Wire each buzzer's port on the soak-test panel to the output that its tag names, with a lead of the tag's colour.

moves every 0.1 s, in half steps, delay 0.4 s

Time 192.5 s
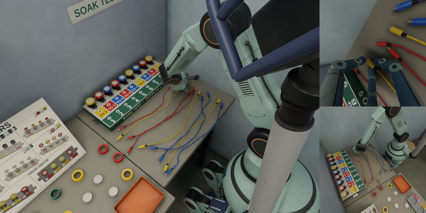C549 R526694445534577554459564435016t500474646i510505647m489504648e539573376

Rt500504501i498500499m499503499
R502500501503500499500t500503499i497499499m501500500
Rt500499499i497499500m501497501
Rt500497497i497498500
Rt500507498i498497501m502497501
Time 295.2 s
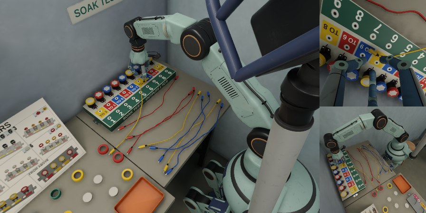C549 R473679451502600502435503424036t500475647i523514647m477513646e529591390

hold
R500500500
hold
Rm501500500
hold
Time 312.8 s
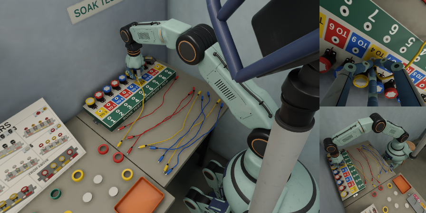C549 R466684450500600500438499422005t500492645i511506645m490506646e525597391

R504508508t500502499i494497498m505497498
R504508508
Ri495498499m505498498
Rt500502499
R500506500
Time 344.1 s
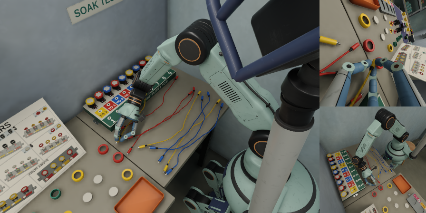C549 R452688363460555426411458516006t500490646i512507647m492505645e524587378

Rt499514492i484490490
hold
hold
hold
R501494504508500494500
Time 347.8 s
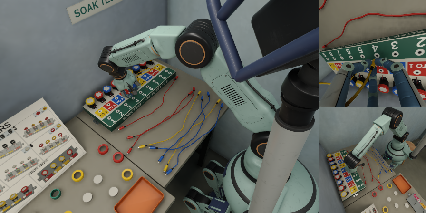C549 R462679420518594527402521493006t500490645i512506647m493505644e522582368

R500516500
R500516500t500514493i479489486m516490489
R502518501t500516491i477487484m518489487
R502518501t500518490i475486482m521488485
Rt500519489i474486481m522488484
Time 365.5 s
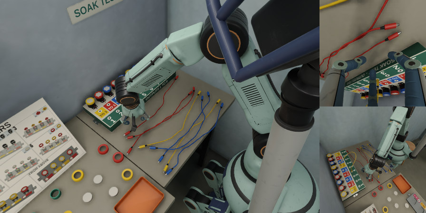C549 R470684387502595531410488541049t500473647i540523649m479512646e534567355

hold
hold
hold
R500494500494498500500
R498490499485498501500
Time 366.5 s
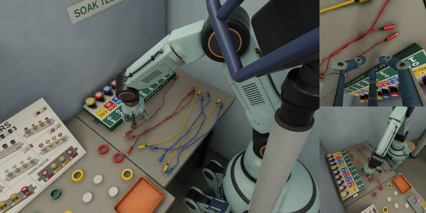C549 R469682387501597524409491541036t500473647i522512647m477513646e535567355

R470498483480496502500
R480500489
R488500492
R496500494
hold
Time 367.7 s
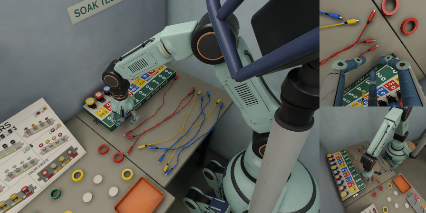C549 R459681380499600499407499538036t500473647i522512647m477513646e530571359

R502542482
R502540488
R502528494
R501516498
hold
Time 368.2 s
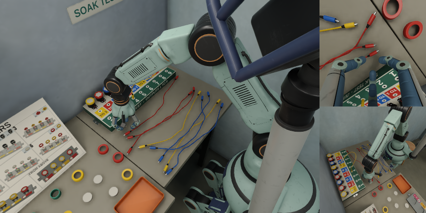C549 R459687377498600498407499538036t500473647i522512647m477513646e528573359

hold
hold
Rt500501500m501500500
hold
hold
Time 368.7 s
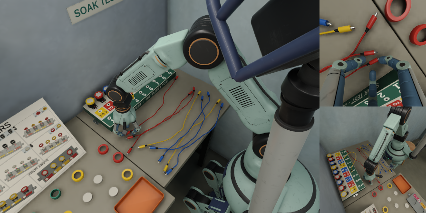C549 R459693375498600498407499538035t500474647i522512647m478513646e526575359

Rt500501500m501499500
hold
hold
Rt500501500
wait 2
R500508500t500513500m507496501
R500516500
R500512500m508495501
Rm507496499
Ri499500500m510494499
Ri499500499m510494498
Rt500502499i498500499m510494497
R500504500m510494496
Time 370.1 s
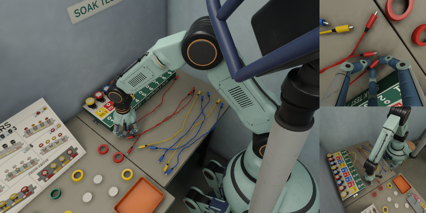C549 R459695375498600498407499538021t500487647i522512647m485509647e525576359

Rt500504498i497499499m509495494
Rt500506497i497499500m506497495
R501504498499500502500t500507497m503499497
R501502498496500505500t500508497i496499500m501500497
R502500501492500510500
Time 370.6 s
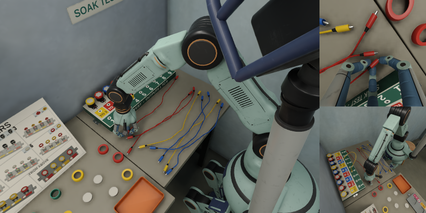C549 R459695375498600498407499538017t500487647i522513646m491505648e525576359

R503500503485500518500
R503498503479500524500
R505496504478500528500t500496502i501497499m500495502
R505498504476500532500t500494502i501495498m501492501
R505498504476500532500t500493502i502494497m503489500
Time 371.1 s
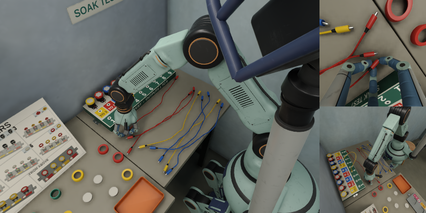C549 R459695375494600495408496538016t500490646i521514647m490508646e526575360

R505500504477500530500t500494501
R505502504475500529500t500498500i500498499
R506504502474498531500t500502499i499502501m504498497
R504504501476498532500t500507498i499504502m502504498
R501502503485500520500t500511497m499509499
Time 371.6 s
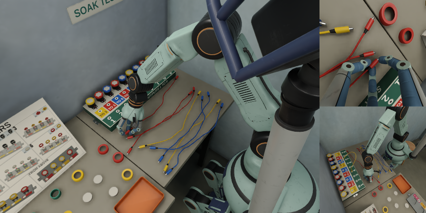C549 R460694375468592475411480541017t500486648i522510646m489504648e533572365

Rt500514496m497511499
Rt500512496m497509499
R500500500t500507498i498500500m498502499
Rt500498501i497499500m500495500
Rt500487503i496498499m501493500
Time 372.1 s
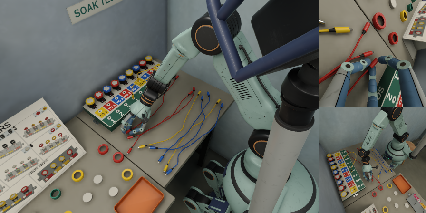C549 R460694376447574459418467546017t500488647i522512646m490507647e533575373

Rt500484504i496497499m502494501
R501500498499500502500i499499499m502496500
R503500499492500512500t500498501i501500500
R504502501484500522500t500505499i502501500
R503502503480500527500t500508498
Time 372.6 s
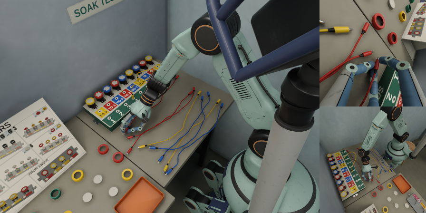C549 R460694376447574459418467546015t500494645i521513647m488510646e533575373

R503500503480500527500t500505499
R501500503488500515500t500501500
R500500500496500505500
R500500500t500499500
Rt500499500
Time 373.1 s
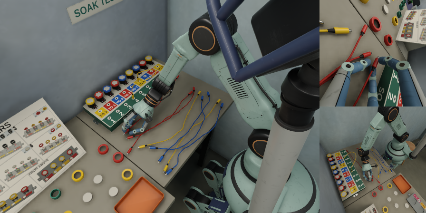C549 R461694376438562452423461550016t500488647i521512646m489506647e532579378

R500500500
hold
hold
Ri499499500
Ri492495501
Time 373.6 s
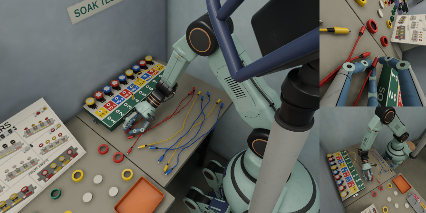C549 R461694376433554449426458552016t500489647i521512646m489506647e532581381

hold
Ri492495500
Ri493496498
Ri491495497m501500500
Ri489494495m502500500
Rt500501500i488493495
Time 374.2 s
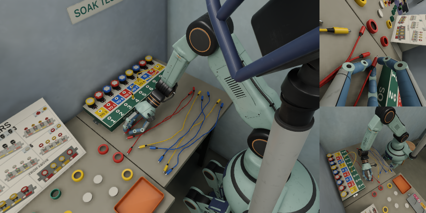C549 R461693376433555449426458552013t500488647i517510648m489506647e532581381

Rt500503499i489494494m503500499
Rt500505498i492494494m504499499
Rt500507497i495494495
hold
hold
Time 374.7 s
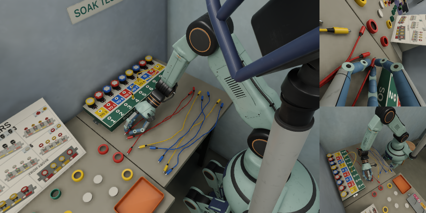C549 R461693376433555449426458552009t500487647i510507647m489506647e532581381

hold
Rt500507497i495496497m508494495
R500498500t500512494i488492493m515490490
R500494500t500516491i483489489m520487486
R500488500t500517491i483489488m518488487
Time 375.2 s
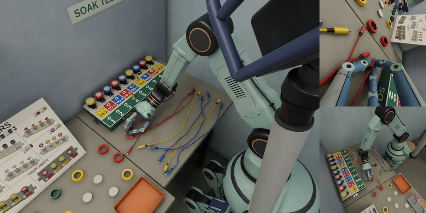C549 R461693376433555449426458552008t500487647i509506645m490507647e532581381

R500482500i483489488
R500478500t500517491m518488488
R500474500t500517490i482488487m519488487
R500472500
R500476500t500518490i481487486m519487486
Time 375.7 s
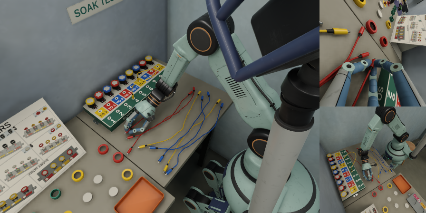C549 R461692376433555449426458552005t500488647i509506645m492506646e532581380

R500480500
R500486500t500518489i480487485m520486485
Rt500519489i480486485
R500498500i479486484m521485484
hold
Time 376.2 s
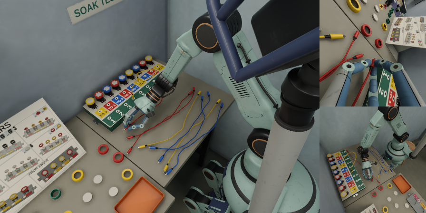C549 R461685376433555449426458552005t500489646i508506645m492506646e535576377

Rt500520488i478485483
Rm522485483
R500498500t500521488i477485482
R500492500506500494500t500521487i477484481m523484482
R501484498512500485500
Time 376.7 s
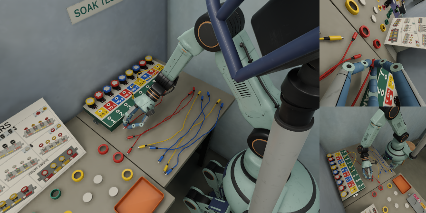C549 R461684376433555449426458552005t500489646i508506645m493506646e536575377

R499470496517500476500
R499456497520502473500
R496442499522502472500
R496430501522502472500
R495422502522502472500
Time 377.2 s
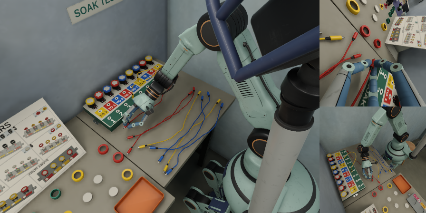C549 R461682376436560451424460550005t500489646i508506645m493506646e538572374

R494414506523502470500
R489414513521502469500
R484420522521502471500
R475432536521502471500
R468448550522502472500m522484483
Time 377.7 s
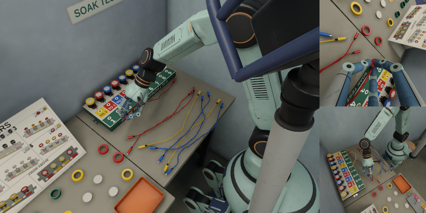C549 R460666376455583466415471544005t500489646i508506645m493506646e548562360

R460480562522502472500
R456508565523502470500
R457538557523502470500
R464560543522502472500
R477576524522502474500
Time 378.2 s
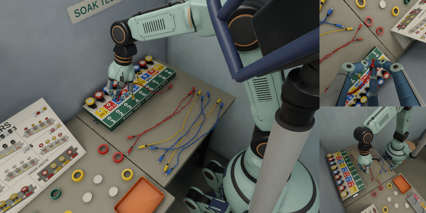C549 R456646385479597485410487541005t500489646i508506645m493506646e545562358

R485582512522500474500
R489580502519500475500
R491574501515502480500
R494560500510500491500
R497546501503500497500
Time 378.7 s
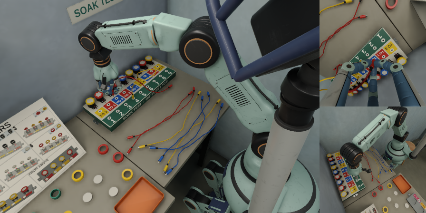C549 R447658399507600506409504542005t500489646i508506645m493506646e523579363

R500532500
R500520500
R500508500t501521487i477483480m521483483
hold
hold
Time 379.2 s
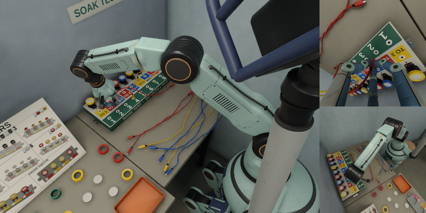C549 R445675400521596517411512543005t500489646i508506645m493506646e512591363

hold
Rt501521487
Rt501521487
Rt501521487m521484484
Rt501521487
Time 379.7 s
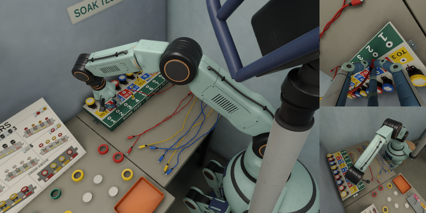C549 R445678400521596517411512543005t500488646i508506645m492505646e511592363

R500502500t501521487
R498506499503500497500t501521487
R499512497507500492500t501521487
R499518497507500492500t501521487
R499520497504500495500t501521487
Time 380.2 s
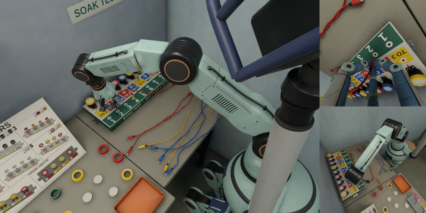C549 R445678400521596517411512543005t500488646i508506645m492505646e511592363

R500520500503500497500t501521487
R500518500t501521487
R500516500t502521487
R500516500t502521487m521485484
R500518500t502522487
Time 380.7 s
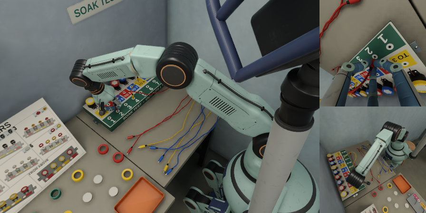C549 R445681399526594521411515544005t500488646i508506645m492505646e509595362

R500518500t502522487
R500516500t502522487
Rt502522487
Rt502522487
Rt502522487
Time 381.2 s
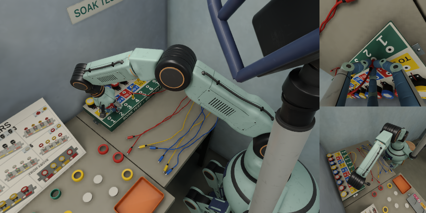C549 R445684399526594522411514544004t500488646i508505644m492505646e508597362

R499516502497500501500t502522487m521486485
R501516503490500505500t502522487
R504516506484500509500t502522487
R504518506483500511500i479487484m525485481
R503520503486500510500
R501520503
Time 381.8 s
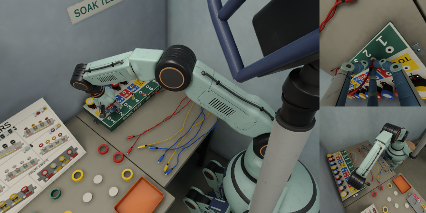C549 R445684399526594522411514544004t500488646i508505644m492505646e508597363

R499520502496500501500
hold
R500520500
hold
hold
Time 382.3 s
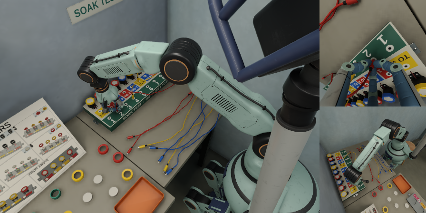C549 R445684400518598511410512542004t500488646i508505644m492505646e511594366

hold
R500520500502500501500
R498522499
R498522499501500498500
hold
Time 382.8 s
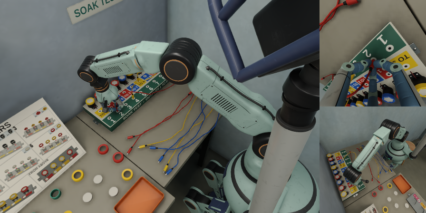C549 R445685400518598510410512542004t500488646i508506644m492505646e511594366

hold
R500516500
hold
R500514500
R500506500
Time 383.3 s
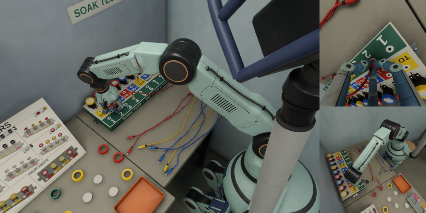C549 R445685400519598511410512542004t500488646i508506644m493505646e511594366

R500498500500500500500
R498498499
R498498499i478485483
hold
hold
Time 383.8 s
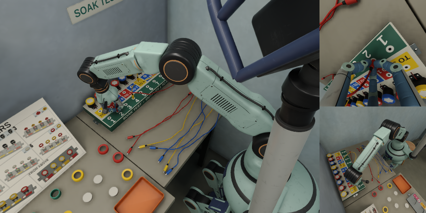C549 R445685400519598511410512542004t500488646i508506645m493506646e511594366

Rt500493498i506503500m494503500
hold
Rt500493498i505504500
Rt500491499i505504499m495504499
Rt500490501i507504500m494503499
Rt500493502i508504501m492504500
Ri507502502m491504501
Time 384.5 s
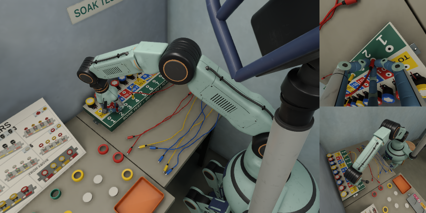C549 R445685400519598511410512542013t500483644i511508645m489507645e511594365

Ri504501502m493503502
hold
hold
R502492501494500511500t500488500i513507500m489506500
R504482501488500521500t500476500i523513500m479512500
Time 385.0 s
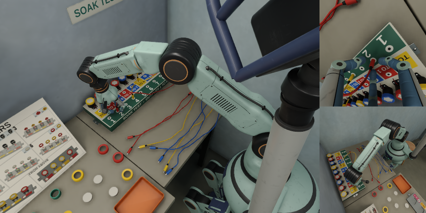C549 R445685400519598511410512542034t500473646i520512646m480512645e511594365

R506466502485500525500t500474500i524514500m477513500
R506452500486500523500t500483500
R504440499491500514500
R503432499
R503428499i501500500
